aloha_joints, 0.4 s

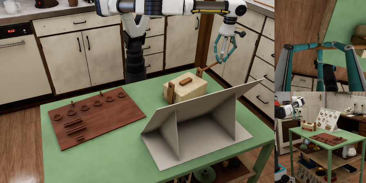R joints 109 -14 -101 49 -74 89 -9, 565 239 112, 1 -4 -100, -33 -94 3, 19, tips 0 -18 199, 16 9 200, -11 6 202. Torso joints 256. Base. Camera 1343 -627 737, -72 34 -60, 45 89 -3
[1.901, -0.240, -1.762, 0.849, -1.287, 1.553, -0.166, 0.11, 0.000, -0.018, 0.199, 0.016, 0.009, 0.200, -0.011, 0.006, 0.202, 0.256, 0.000, 0.000, 0.000]

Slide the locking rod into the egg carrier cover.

[1.911, -0.132, -1.763, 0.973, -1.300, 1.542, -0.154, 0.02, 0.000, -0.017, 0.199, 0.013, 0.010, 0.200, -0.003, 0.002, 0.199, 0.256, 0.000, 0.000, 0.000]
